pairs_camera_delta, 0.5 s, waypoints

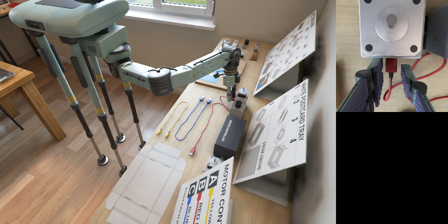R 334 -83 1069, 19 75 63, -45 64 -62, 26. Base. Camera 750, -5 -72 -69

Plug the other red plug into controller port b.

position x=-32 y=-39 z=-20 rotation rx=-3.2 ry=+13.0 rz=-2.2 | base forward=+0 left=+0 turn_left=+0.0
